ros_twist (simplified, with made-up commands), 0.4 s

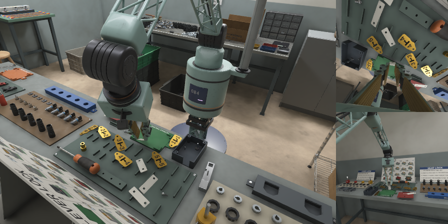R 811 71 921, -41 -12 -90, 35 -94 -3, 21. Base. Camera 1243 420 1386, -72 -41 -56, -52 85 5

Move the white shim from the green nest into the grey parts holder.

twist: {linear: {x: 0.012, y: 0.013, z: 0.002}, angular: {x: -0.43, y: 0.16, z: 0.95}}
gripper: {position: 0.020}
cmd_vel: {linear: {x: 0.000, y: 0.000}, angular: {z: 0.000}}
